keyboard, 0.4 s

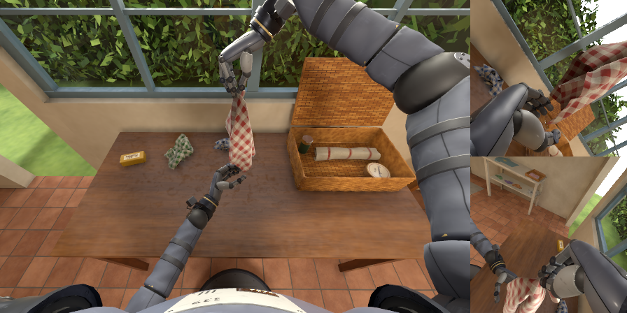R -1 265 422, -1 97 -25, -100 0 5, 0, tips 15 39 125, 25 47 125, 4 48 125, -12 48 122, -27 49 109. L 19 549 357, 93 -21 29, 30 0 -95, 33, tips 15 -23 124, 21 -71 125, 4 -71 125, -12 -72 122, -28 -74 110. Base. Head 0 52. Camera 798, 0 79 62, 100 0 0

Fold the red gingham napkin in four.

L> d13 r4 w5
